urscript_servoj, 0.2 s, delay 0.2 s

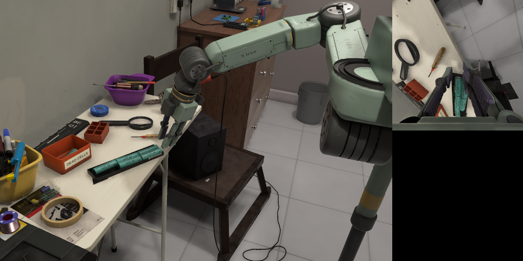R joints 94 107 -102 120 -93 57 154, 641 -260 37, 30 -6 -95, -77 58 -28, 23. Torso joints 586. Camera 407 605 586, 15 -85 -50, -98 -20 6
servoj([1.6329, 1.8618, -1.7822, 2.0958, -1.6216, 1.0012, 2.6942])
rq_move(206)
set_torso([0.586])

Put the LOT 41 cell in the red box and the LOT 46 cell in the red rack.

servoj([1.5844, 1.8610, -1.7840, 2.0928, -1.6367, 1.0091, 2.7451])
